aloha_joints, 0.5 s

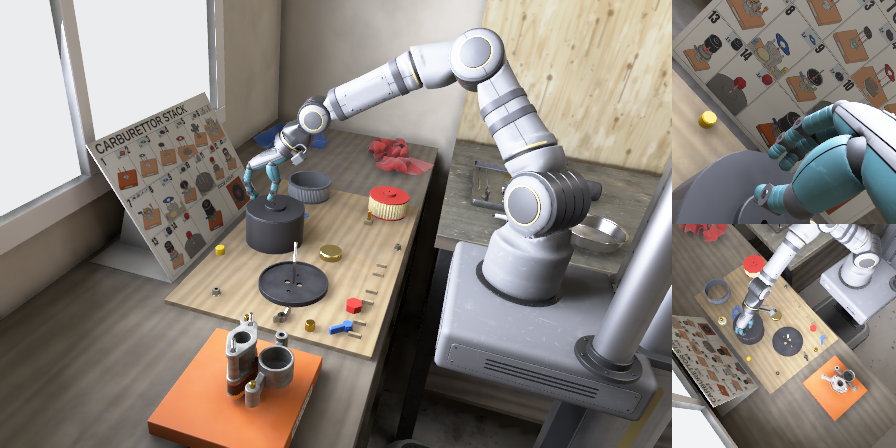R joints 45 42 41 92 -33 21 3, 594 -87 953, -1 0 -100, 100 8 -1, 23, tips 13 22 104, 20 58 106, 5 57 105. Torso joints 585. Base. Camera 209 779 1430, 21 -84 -49, -95 -29 9
[0.777, 0.730, 0.711, 1.608, -0.578, 0.375, 0.056, 0.29, 0.013, 0.022, 0.104, 0.020, 0.058, 0.106, 0.005, 0.057, 0.105, 0.585, 0.000, 0.000, 0.000]

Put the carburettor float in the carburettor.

[0.846, 1.134, 0.791, 1.049, -0.597, 0.587, -0.244, 0.28, 0.012, 0.021, 0.104, 0.020, 0.058, 0.106, 0.005, 0.057, 0.105, 0.584, 0.000, 0.000, 0.001]
